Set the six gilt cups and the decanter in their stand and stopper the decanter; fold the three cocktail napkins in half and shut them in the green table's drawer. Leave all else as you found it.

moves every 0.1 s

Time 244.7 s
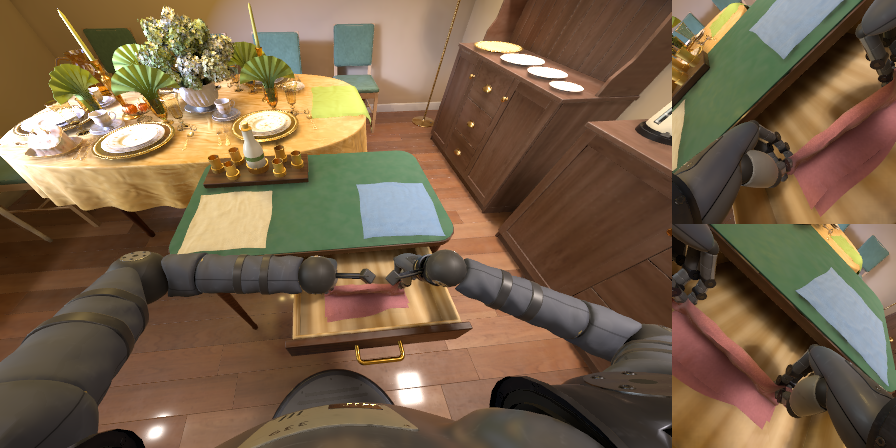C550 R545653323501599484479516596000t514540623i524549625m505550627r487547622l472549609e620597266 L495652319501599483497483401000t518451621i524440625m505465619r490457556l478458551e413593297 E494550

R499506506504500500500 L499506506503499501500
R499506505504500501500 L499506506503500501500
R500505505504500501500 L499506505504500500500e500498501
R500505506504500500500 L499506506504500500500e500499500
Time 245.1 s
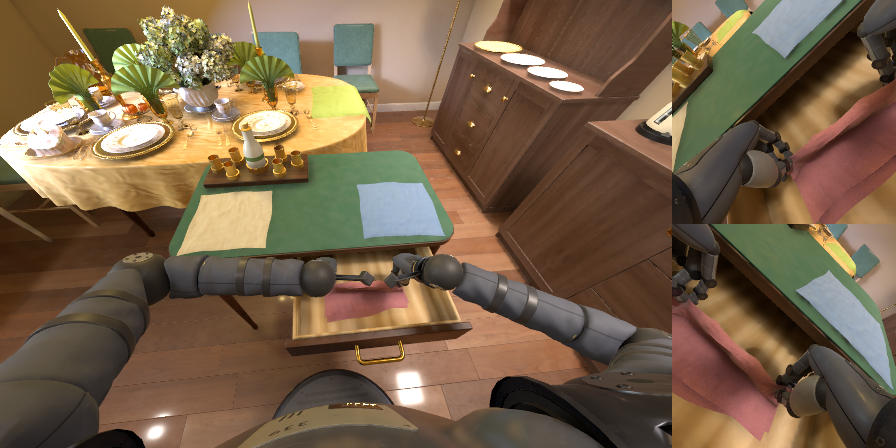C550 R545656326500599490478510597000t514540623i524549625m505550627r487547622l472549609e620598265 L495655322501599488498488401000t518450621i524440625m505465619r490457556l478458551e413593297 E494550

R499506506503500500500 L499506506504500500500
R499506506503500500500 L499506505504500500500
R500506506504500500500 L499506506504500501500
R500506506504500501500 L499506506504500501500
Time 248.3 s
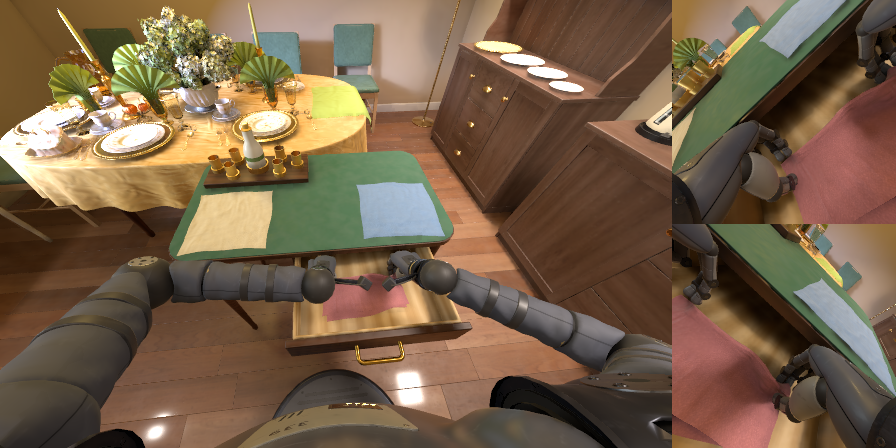C550 R545659332500600501478499598016t515533624i521563625m504564625r487560621l472562609e618601264 L494658327500600500498500400026t515473624i524433625m506433625r490460566l478461560e414595296 E494550

R500489498i500504500 L500489498
R500488497t500495500l500506500 L500487498e500493504
R501487497 L500486497e500492505
R500484496l500501500 L501484495
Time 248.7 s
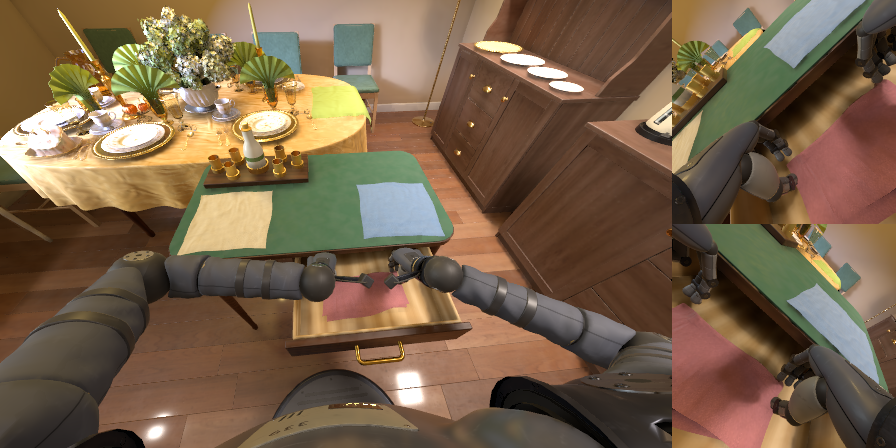C550 R545653330500600501478499598025t515527624i521566625m504567626r487567621l472569609e620599264 L494652326500600500498500400026t515473624i524433625m506433625r490460566l478461560e413593297 E494550

R500482496 L501482495
R501481496 L500482496
R500481496 L500481497
R500478497 L500478498
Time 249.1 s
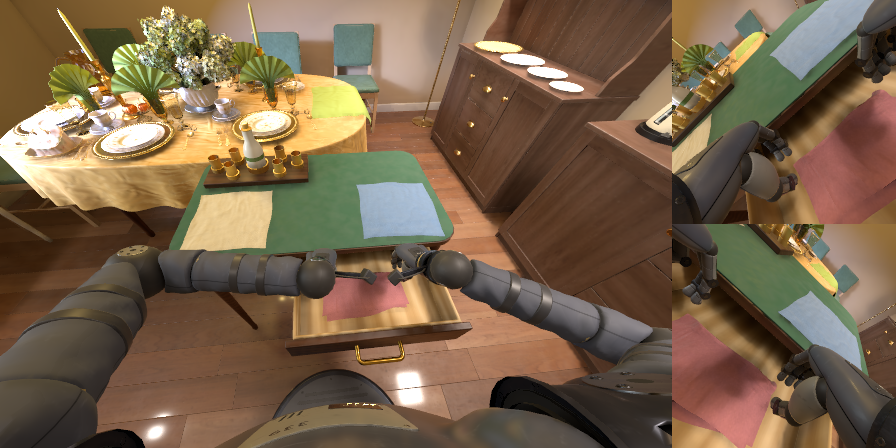C550 R545645329500600501478499598025t515527624i521566625m504567626r487567621l473569609e622596265 L494644324500600500498500400026t515473624i524433625m506433625r490460566l478461560e413590298 E494550

R500475498 L501475499e500488507
R500472499e504488509 L501472499e501485508
R500471500 L500471499
R500471500 L500472500
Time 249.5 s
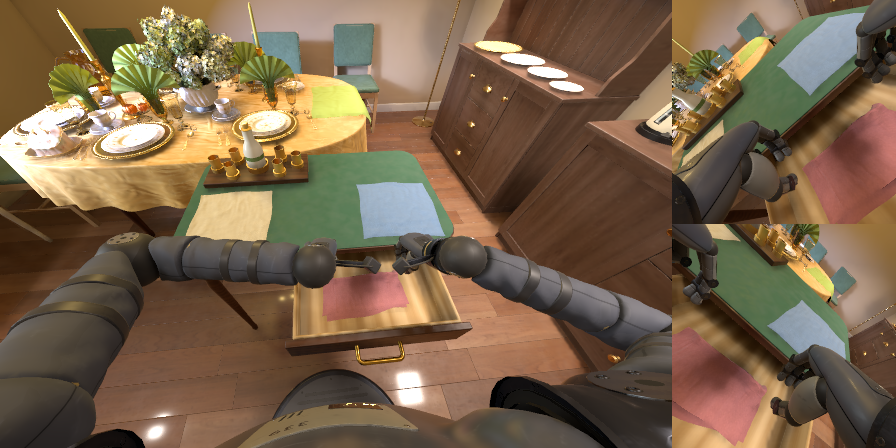C550 R545632328500600501478499598025t515527624i521566625m504567626r487567621l473569609e623591268 L494631324500600500498500400026t515473624i524433625m506433625r490460566l478461560e413584301 E494550

R500476500 L500477501
R500483500 L500484500
R500490500 L500490500
hold
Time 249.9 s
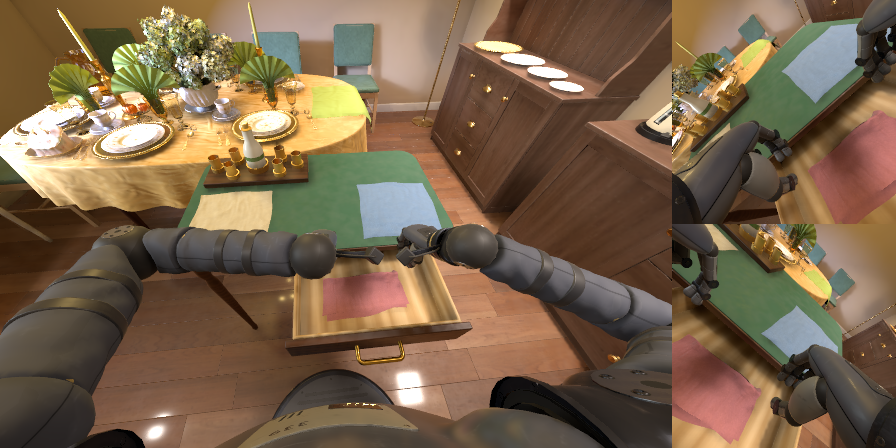C550 R545625328500600501478499598025t515527624i521566625m504567626r487567621l473569609e624589270 L494625324500600500498500400026t515473624i524433625m506433625r490460566l478461560e413581302 E494550

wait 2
R500500500
hold
Lt500503500i500495501m500498500r500500501
Lt500514502i500483503m500489502r500502511l501501504
Lt500528501i499474501m499477502r499492536l502501522
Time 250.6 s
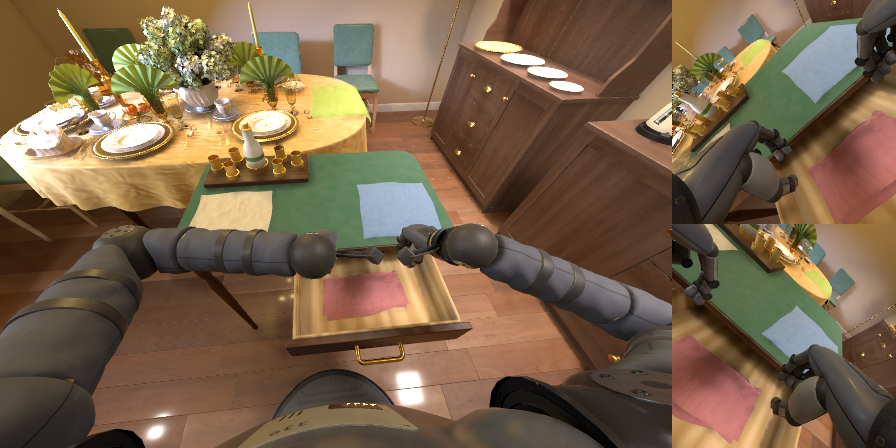C550 R545625328500600501478499598025t515527624i521566625m504567626r487567621l473569609e624589270 L495625324500600500498500400035t515478625i524426627m507430626r490461569l479461560e413581303 E494550

Lt500533498i498469497m498470501r496460553l498480544
Lt500525496i498479496m498476499r498435541l493444540
Lt500513497i498488497m498483497r499443518l491441521
Li499496499m499491498r501475501l496457498
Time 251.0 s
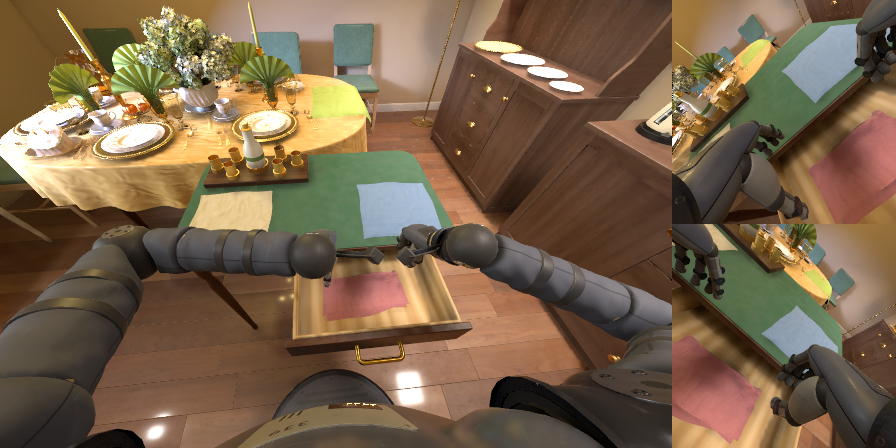C550 R545625328500600501478499598025t515527624i521566625m504567626r487567621l473569609e624589270 L495625324500600500498500400096t515510623i521396624m504398626r487404623l473414609e413581303 E494550

Lr500490498l499482493
Lr500495499l501493496
Ll500495497
hold
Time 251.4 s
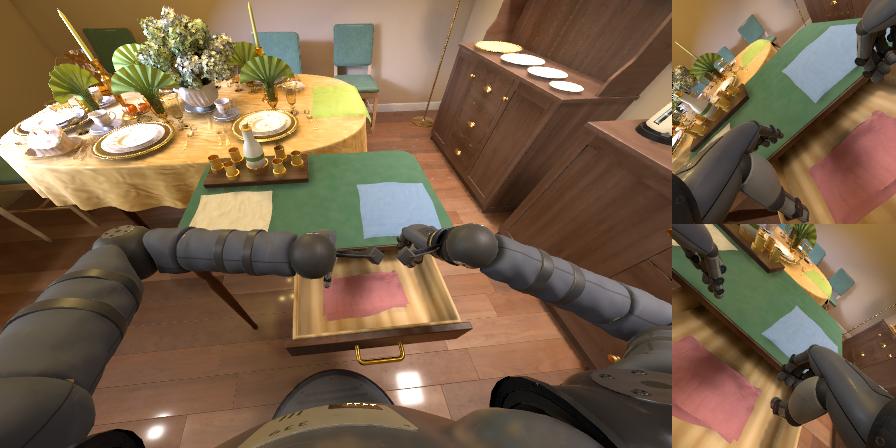C550 R545625328500600501478499598025t515527624i521566625m504567626r487567621l473569609e624589270 L495625324500600500498500400096t515512623i521394624m504394625r488393622l473399604e413581303 E494550

hold
R503499504t500497500i500503500m500503500r500503500l500503500 L502499504t500494501i500505501m500503500r500503500l499503502
R506499509t500489500i500511500m500511500r500511500l500511500 L505499509t500484501i500515501m500511500r500511500l500510505
R510498515500501500500t500488500i500512500m500512499r500512500l500511500 L510498516t500484501i500515501m500512500r500512500l500511505
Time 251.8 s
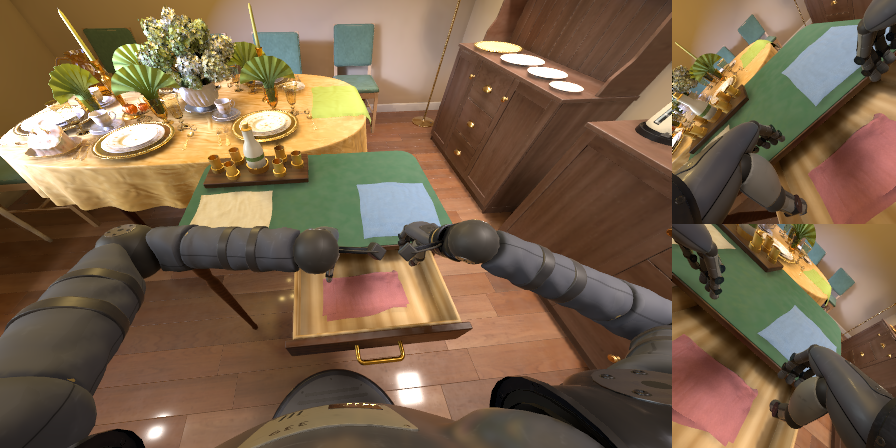C550 R547625331500600500479500598038t515521624i521573625m504574626r487574621l472576610e624588270 L496625327500600500497500400083t515501624i521405626m504401625r488401622l472405607e414581303 E494550

R513497521m500508500l500508500 L514497522500501500500t500486500i500512500m500512500r500512500l500510503e512493507
R518496528500501500500 L517496529t500487500i500512500m500512500r500512500l500510501e516491509
R521496532500501500500m500501500 L520496534500501500500t500492500i500510500m500512500r500512500l500504500e520492509
R523495535500501500500 L522496537500502500500t500494500i500505500m500511500r500510500
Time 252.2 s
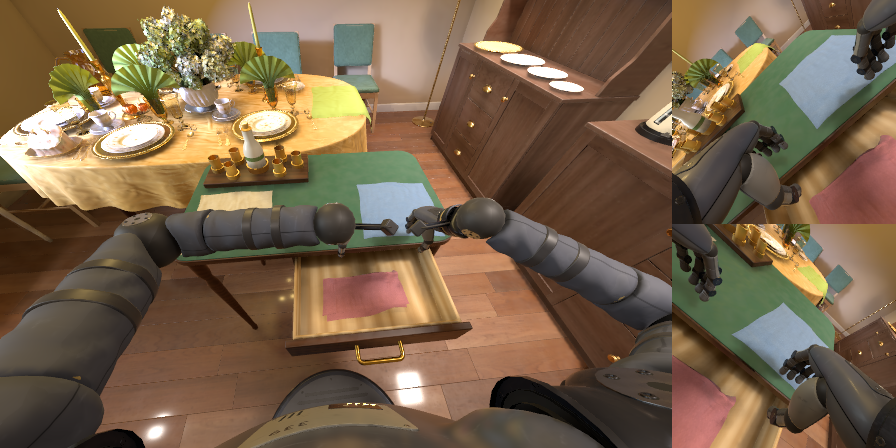C550 R555624344500600500480500598050t515515624i521579625m504579625r487580621l472581610e625585272 L504623341499600499496499400055t515487624i521419625m504416625r488416622l473416610e421578307 E494550

R524495537500502500500 L523495538t500498500i500503500m500505500r500505500l500501499
R524495537 L523495538501501499500t500498500m500499500r500503500
R524495536500501500500 L522496538501501499500t501491499i500506499m500501499
R523495536 L522495538501501500500t500497500i500502500m500502500
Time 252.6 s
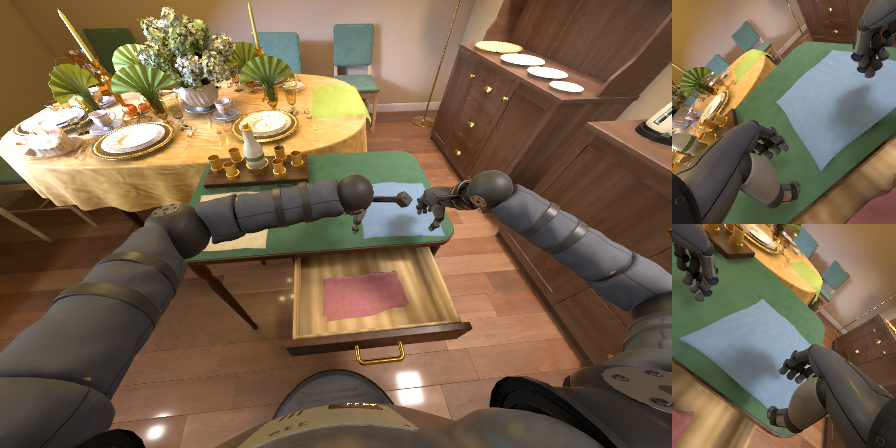C550 R566622360500600499482501598050t515514624i521579625m504579625r487580621l472581610e624584276 L514621358499600499494499400045t515481624i521423625m504419625r488420622l473418609e433576310 E494550

R523495536501502500500 L523495538501502500500t500502500i500499500e531489505
R523496535 L522496536
R520497532500501499500 L520497534501501499500i500498500
R516501527500501499500 L515501529
